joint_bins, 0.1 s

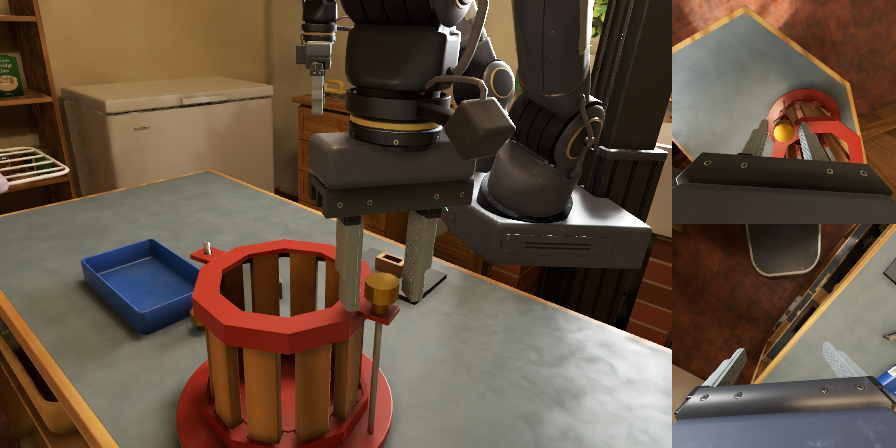R joints -27 31 4 90 -20 72 40, 444 -37 1022, 0 0 -100, 0 100 0, 110. L joints 31 27 -29 66 2 73 -127, 363 629 987, 0 0 -100, 95 32 0, 44. Torso joints 495. Base. Camera 402 954 1180, 0 -92 -40, -100 -1 3

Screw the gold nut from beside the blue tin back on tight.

128 128 128 128 128 128 128 255 127 127 128 126 127 132 129 102 128 128 128 128
